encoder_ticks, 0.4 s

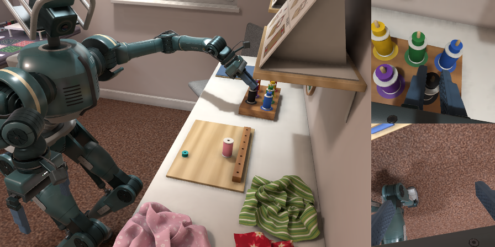R joints -1 92 18 116 -81 104 -153, 336 -423 60, 0 0 -100, 0 -100 0, 110. L joints 93 62 -83 92 -117 58 38, 638 364 107, 77 2 -64, 3 -100 0, 18. Torso joints 220. Base. Camera 793 -769 571, -31 81 -50, 93 37 3
2039,3091,2251,3367,1127,3237,313,110,3109,2749,1108,3094,720,2710,2480,18,220,0,0,2048

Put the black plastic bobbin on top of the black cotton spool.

2039,3091,2251,3367,1127,3237,313,110,3106,2752,1107,3096,718,2707,2481,31,220,0,0,2048
